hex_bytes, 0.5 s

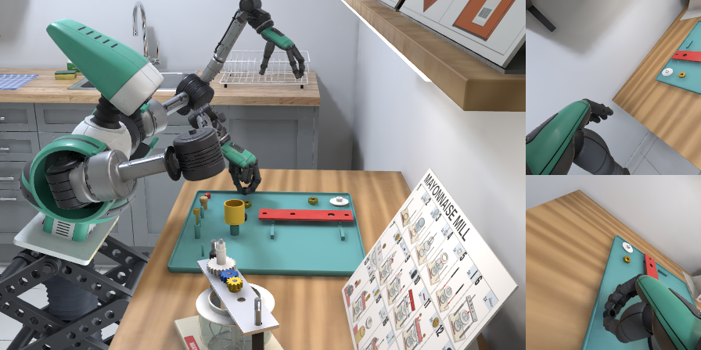R -51 605 1537, 0 100 1, 98 0 -22, 9, tips 15 36 124, 24 59 125, 6 61 125, -9 41 58, -21 39 53. L 53 347 1834, 0 100 1, -92 -1 39, 96, tips 15 12 123, 21 -106 124, 4 -106 125, -13 -107 122, -28 -104 102. Base. Camera 640, 0 35 94, 100 0 0

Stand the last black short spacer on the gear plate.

3D392A5DA80F7F08A8FFF8008008008008008008017EE7FB7F981F7EA7F681A7DC800800800800800800000800800800800800800800800800800800800800800800800800800
